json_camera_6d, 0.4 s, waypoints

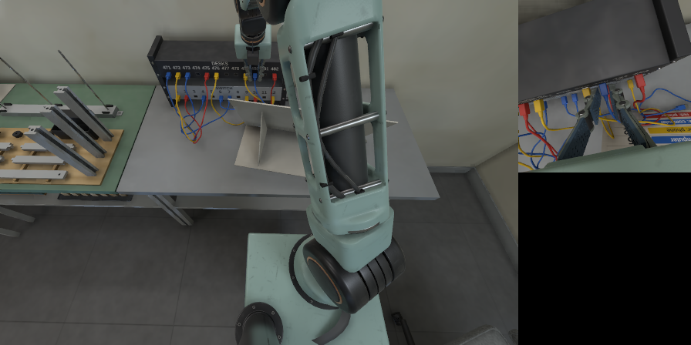R -15 -335 722, 1 12 99, 100 1 -1, 19. Base. Camera 1406, 0 -49 -87
{"arm": {"position": [-0.015, -0.335, 0.722], "rotation": [0.013, -0.993, 0.119, 1.000, 0.012, -0.009], "gripper": 0.019}, "base": [0.000, 0.000, 0.000]}

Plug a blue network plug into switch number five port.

{"arm": {"position": [-0.015, -0.331, 0.677], "rotation": [0.014, -0.993, 0.118, 1.000, 0.013, -0.009], "gripper": 0.019}, "base": [0.000, 0.000, 0.000]}
